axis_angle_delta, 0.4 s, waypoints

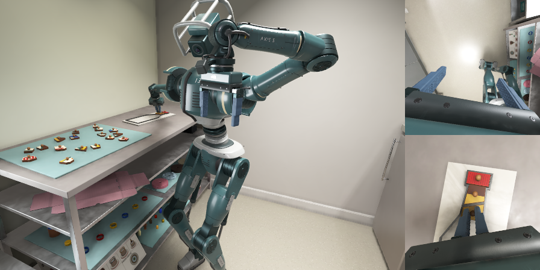R -180 -804 904, -32 -24 -92, -62 78 1, 11. L 318 375 1180, 0 0 -100, 0 -100 0, 110. Base. Camera 755 809 1335, -62 -71 -32, -76 65 3

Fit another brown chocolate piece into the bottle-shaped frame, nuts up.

right position: -0.5 -0.2 -0.5; gripper: 1.0
left position: 0.0 0.0 0.0
base: 0.0 0.0 0.0
